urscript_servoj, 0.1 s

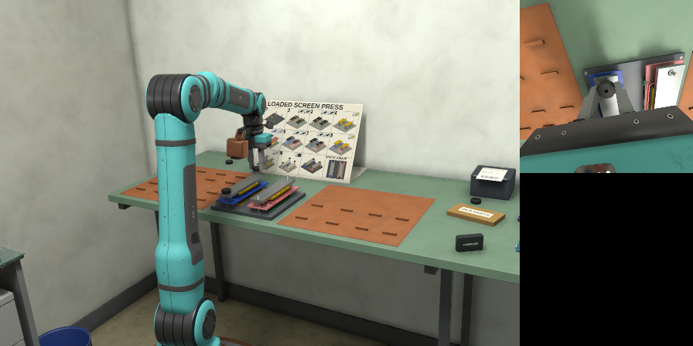R joints 6 4 105 0 72 -170, 677 -71 94, 0 0 -100, -27 -96 0, 30. Base. Camera -1101 -532 683, 92 23 -32, 22 -97 -7
servoj([0.1132, 0.0646, 1.8243, -0.0026, 1.2532, -2.9758])
rq_move(187)
set_base([0.000, 0.000, 0.0000])

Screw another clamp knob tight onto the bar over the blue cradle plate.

servoj([0.1121, 0.0665, 1.8281, -0.0028, 1.2478, -2.9746])
rq_move(198)
set_base([0.000, 0.000, -0.0001])
